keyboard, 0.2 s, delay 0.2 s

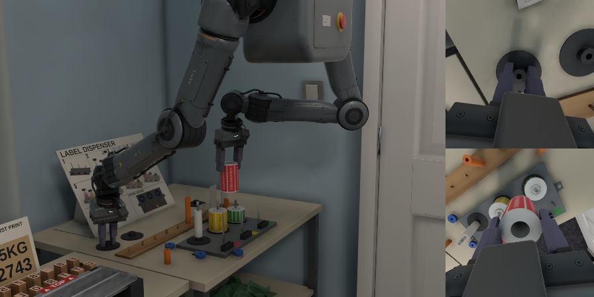R 12 360 1654, -8 99 12, 80 -1 60, 57. L -353 547 1509, -10 98 19, 88 0 48, 21. Base. Camera 1347, 0 18 98, 100 2 0

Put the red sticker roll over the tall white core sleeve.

R> a24 r13 s36 q5 x10 L> x21
